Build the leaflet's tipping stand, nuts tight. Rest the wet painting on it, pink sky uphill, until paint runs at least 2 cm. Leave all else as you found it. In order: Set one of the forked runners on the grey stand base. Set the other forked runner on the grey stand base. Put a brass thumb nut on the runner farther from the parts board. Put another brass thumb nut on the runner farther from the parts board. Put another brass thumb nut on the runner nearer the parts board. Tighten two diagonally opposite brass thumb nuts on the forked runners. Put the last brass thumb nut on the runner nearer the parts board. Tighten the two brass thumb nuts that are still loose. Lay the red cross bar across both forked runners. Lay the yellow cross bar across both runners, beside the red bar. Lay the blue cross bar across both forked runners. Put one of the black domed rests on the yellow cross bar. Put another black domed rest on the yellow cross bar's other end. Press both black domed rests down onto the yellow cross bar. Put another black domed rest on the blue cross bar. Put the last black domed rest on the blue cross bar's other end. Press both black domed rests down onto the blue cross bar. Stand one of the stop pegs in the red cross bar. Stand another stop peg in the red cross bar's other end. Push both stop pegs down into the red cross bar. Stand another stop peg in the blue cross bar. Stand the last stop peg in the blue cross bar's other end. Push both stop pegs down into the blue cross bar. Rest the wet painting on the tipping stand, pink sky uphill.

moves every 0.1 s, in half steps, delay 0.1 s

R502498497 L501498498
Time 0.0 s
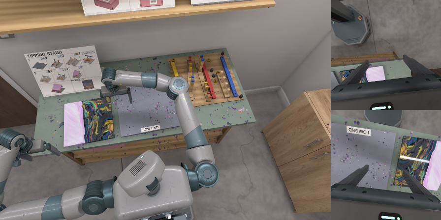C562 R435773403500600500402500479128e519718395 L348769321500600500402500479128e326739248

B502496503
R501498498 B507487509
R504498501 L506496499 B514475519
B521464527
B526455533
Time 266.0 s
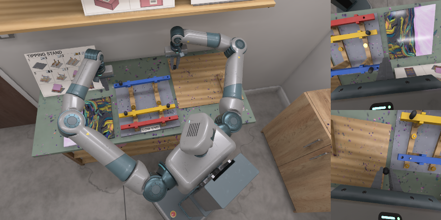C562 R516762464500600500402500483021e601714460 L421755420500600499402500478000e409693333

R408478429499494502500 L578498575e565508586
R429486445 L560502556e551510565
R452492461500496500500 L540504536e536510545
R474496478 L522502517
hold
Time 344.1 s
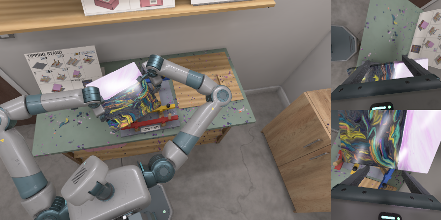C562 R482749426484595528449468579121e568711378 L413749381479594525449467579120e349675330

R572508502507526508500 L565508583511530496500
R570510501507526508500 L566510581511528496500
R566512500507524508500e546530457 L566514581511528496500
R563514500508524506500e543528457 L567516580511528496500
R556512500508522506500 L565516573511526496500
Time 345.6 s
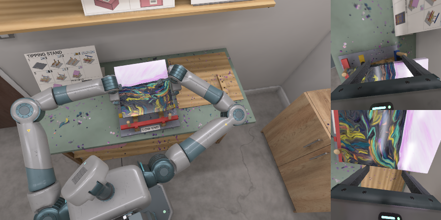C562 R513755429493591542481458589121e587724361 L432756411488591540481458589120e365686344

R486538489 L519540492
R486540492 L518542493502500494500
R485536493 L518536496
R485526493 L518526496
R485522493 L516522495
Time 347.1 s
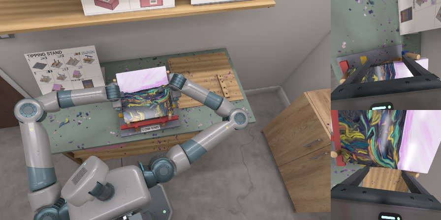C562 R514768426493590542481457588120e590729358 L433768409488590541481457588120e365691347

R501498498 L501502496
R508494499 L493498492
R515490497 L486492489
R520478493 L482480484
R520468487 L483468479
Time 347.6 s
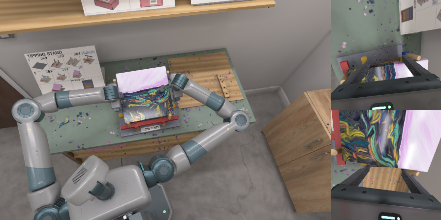C562 R515768426491590542481457588120e591730356 L432768408490590542480457588120e362692346

R517450481 L491450473e490468480
R516434472 L496434466e494458475
R523418467 L493418460e490452470
R531412463 L485412453e482450464
R537414465 L477414452
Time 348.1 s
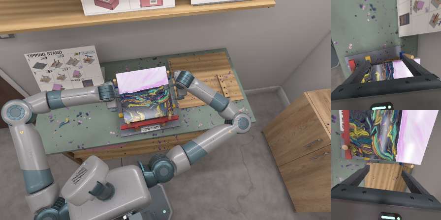C562 R520755422491590543481456588120e592730353 L430756402491590542480457588120e359684341

R539424469 L473422454
R533442477 L477442465
R525460484 L483460477
R515478491 L493478487
R506490495
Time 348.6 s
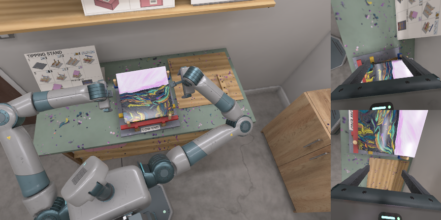C562 R527742417490590543481456588120e593729351 L426742395491590542480457588120e354676334

hold
hold
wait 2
L498498496
R494496498 L496498495
hold
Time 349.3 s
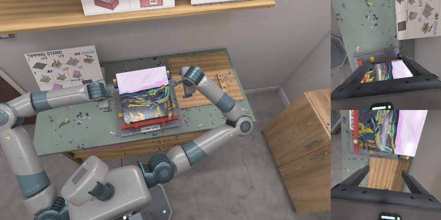C562 R527742417491590542481457588120e593728351 L426742394491590542480457588120e353676333

L495498496
hold
R498498496
hold
hold
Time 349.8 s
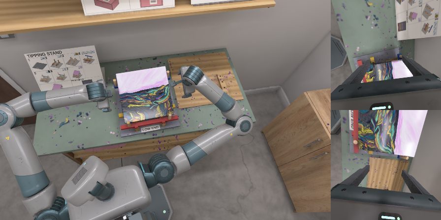C562 R527742417491590542481457588120e593728352 L425742394491590542480457588120e353676333

hold
hold
hold
hold
hold
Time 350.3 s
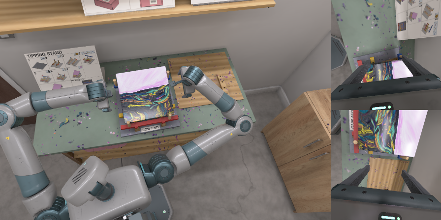C562 R527742417491590542481457588120e593728352 L425742394491590542480457588120e353676333

hold
hold
hold
hold
hold
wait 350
done
